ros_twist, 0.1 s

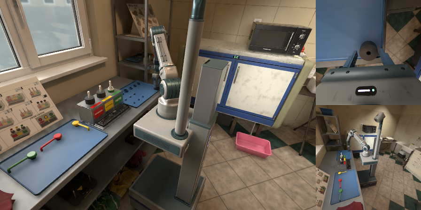R 401 -427 844, 0 0 -100, 5 -100 0, 66. Base. Camera -289 777 1483, 41 -74 -52, -86 -51 5

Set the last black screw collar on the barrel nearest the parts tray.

twist: {linear: {x: 0.003, y: -0.005, z: -0.039}, angular: {x: 0.00, y: 0.00, z: 0.00}}
gripper: {position: 0.066}
cmd_vel: {linear: {x: 0.000, y: 0.000}, angular: {z: 0.00}}
